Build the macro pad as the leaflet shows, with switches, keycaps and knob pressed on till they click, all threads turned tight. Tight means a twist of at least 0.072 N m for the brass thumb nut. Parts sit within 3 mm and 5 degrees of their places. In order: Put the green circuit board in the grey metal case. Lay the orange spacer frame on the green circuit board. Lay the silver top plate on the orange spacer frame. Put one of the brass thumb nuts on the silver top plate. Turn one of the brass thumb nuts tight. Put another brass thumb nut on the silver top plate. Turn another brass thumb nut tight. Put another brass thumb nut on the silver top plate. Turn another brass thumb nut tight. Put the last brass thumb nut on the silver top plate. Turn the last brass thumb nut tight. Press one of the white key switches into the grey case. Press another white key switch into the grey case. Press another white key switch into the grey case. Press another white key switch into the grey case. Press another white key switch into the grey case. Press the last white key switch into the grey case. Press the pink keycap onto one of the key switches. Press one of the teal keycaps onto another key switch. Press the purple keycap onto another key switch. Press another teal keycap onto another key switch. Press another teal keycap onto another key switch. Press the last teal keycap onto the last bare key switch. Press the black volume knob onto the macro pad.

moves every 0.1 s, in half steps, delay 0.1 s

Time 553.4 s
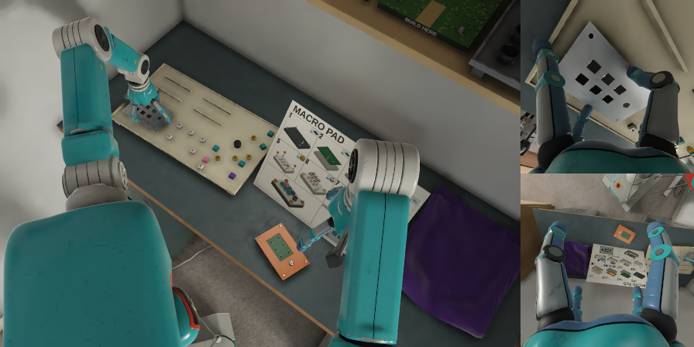C561 R539672316499600500475500597126t500427623i572500623m500572623r428500623e524650254 L424798470502600502555498583073t500543623i586500617m500457622r410500613e412686429

L498464499i501500499r506500504
L498460499r506500504
L500462500r506500503
L500474500i498500501
Li496500502
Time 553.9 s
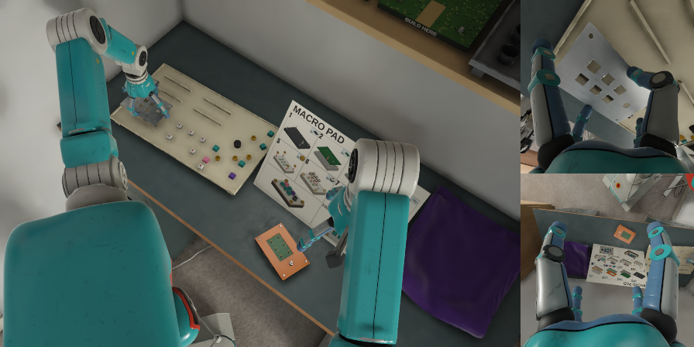C561 R539672316499600500475500597126t500427623i572500623m500572623r428500623e524650254 L424790470502600502555497583073t500543623i586500616m500457622r419500619e412678427

hold
Li496500502r501500501
Li496500502
hold
L501496498
L506488489
L518482476500502500500
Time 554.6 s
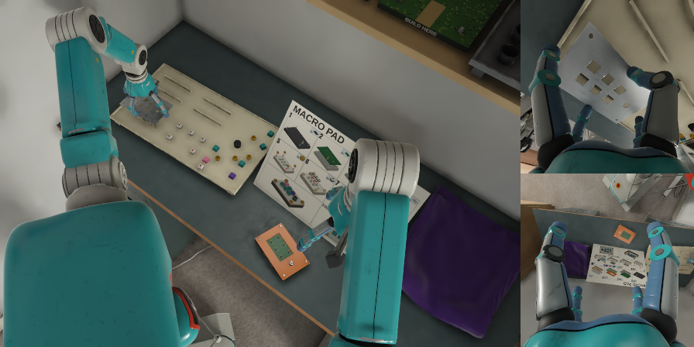C561 R539672316499600500475500597126t500427623i572500623m500572623r428500623e524650254 L424789470502600502555497583073t500543623i579500620m500457622r421500620e412677427

L540482448500506500500
L561488421500510500500
L574494404500510500500
L581498396500510500500
L582498394500510500500
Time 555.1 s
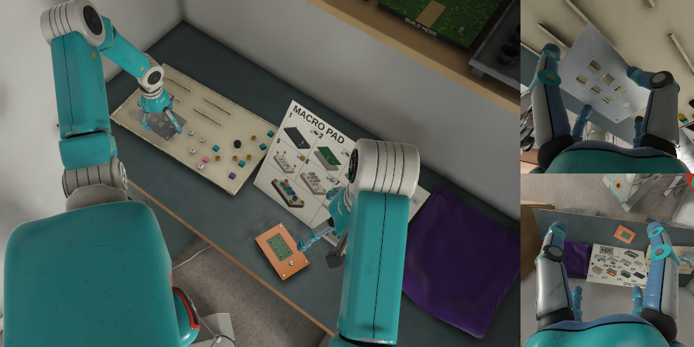C561 R539672316499600500475500597126t500427623i572500623m500572623r428500623e524650254 L439786451502600502561498579073t500543623i579500620m500457622r421500620e413670425

L582498394500512500500
L582498394500512500500
L585498397500510500500
L584498399500510500500e512560521
L583498398500510500500e529572522
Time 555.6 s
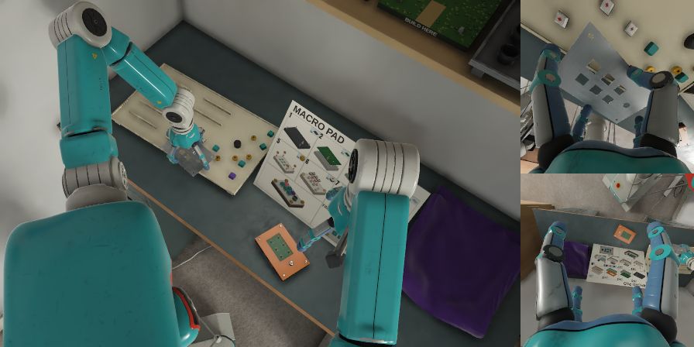C561 R539672316499600500475500597126t500427623i572500623m500572623r428500623e524650254 L461786423502600501569498572073t500543623i579500620m500457622r421500620e415674427

L586498395501510498500e540586521
L585498397498510499500
L587498397498512499500
L588498400500512500500
L590498401500510500500
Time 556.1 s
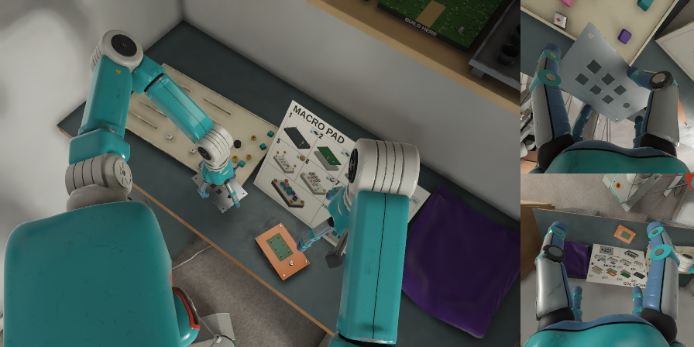C561 R539672316499600500475500597126t500427623i572500623m500572623r428500623e524650254 L485786395502600500576498565073t500543623i579500620m500457622r421500620e427698431

L592498403500510500500
L593500406500510500500e618572460
L594504408500512500500e617562447
L583520417500512500500e600556443
L565536434500508500500
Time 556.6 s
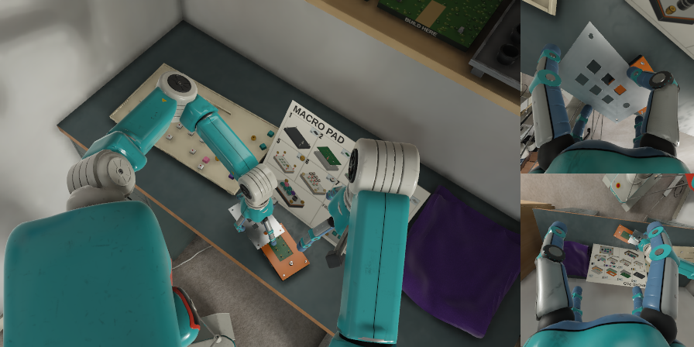C561 R539672316499600500475500597126t500427623i572500623m500572623r428500623e524650254 L512789368501600500583499556073t500543623i579500620m500457622r421500620e461724420

L537540463499504497500
L513536485499502497500
L499522496
L498506499
hold
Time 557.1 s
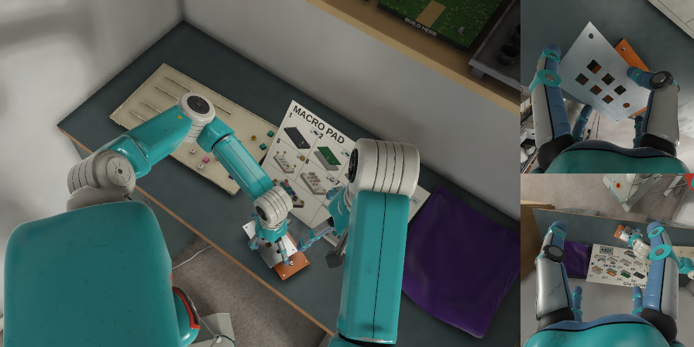C561 R539672316499600500475500597126t500427623i572500623m500572623r428500623e524650254 L517796363502600500584499554073t500543623i579500620m500457622r421500620e466730414

hold
L498496499
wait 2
L509498490
L522500482499500502500
L536502474
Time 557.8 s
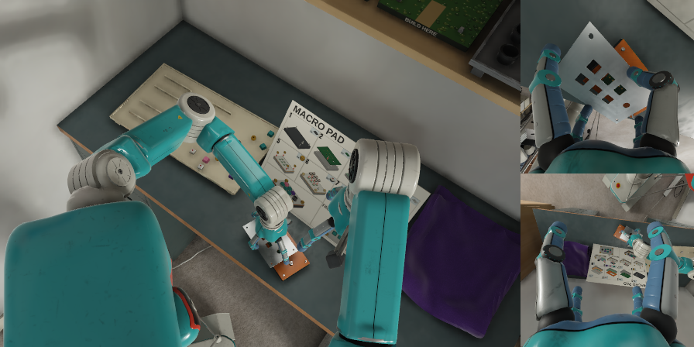C561 R539672316499600500475500597126t500427623i572500623m500572623r428500623e524650254 L518796362502600500584498554073t500543623i579500620m500457622r421500620e467730414

L541504469
L529508476
L510514488
L501514496
L500510500
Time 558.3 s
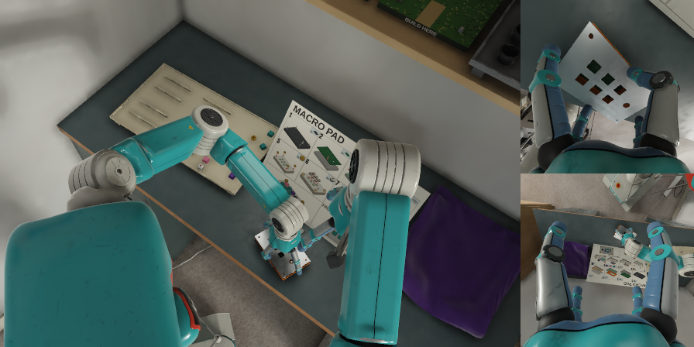C561 R539672316499600500475500597126t500427623i572500623m500572623r428500623e524650254 L526799356501600499584500554073t500543623i579500620m500457622r421500620e474733407

hold
hold
hold
L498504499
L498510499
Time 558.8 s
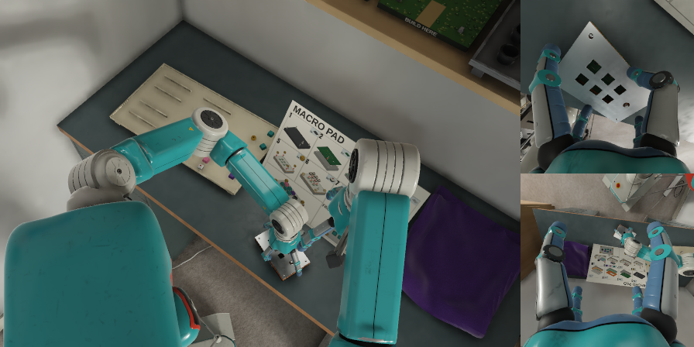C561 R539672316499600500475500597126t500427623i572500623m500572623r428500623e524650254 L526801356501600499584499554073t500543623i579500620m500457622r421500620e474734407

hold
L498500499t500494499m500509499
Lt500498500m500503500
Lt500501501m500499501
Lt500502500m500497501
Lt500504500m500496501
Lt500505500m500494501
Lt500508500i508500495m500491500r492500495
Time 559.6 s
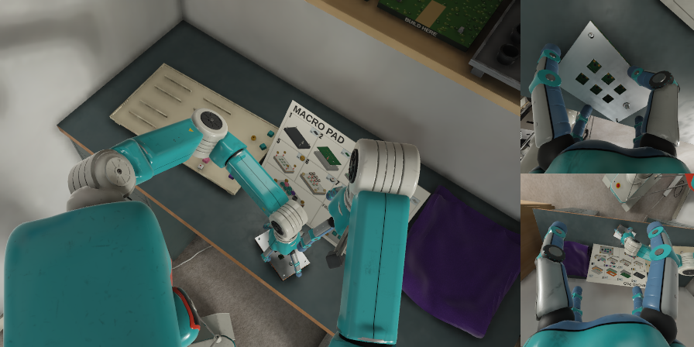C561 R539672316499600500475500597126t500427623i572500623m500572623r428500623e524650254 L526802356501600499584499554077t500545623i579500620m500455623r421500620e474735406

Lt500506500i512500492m500494500r489500493
Li513500491m500497500r487500492
Lt500501500i510500493r489500492
L498496499t500499500i507500495
L498486499t500499500i503500498
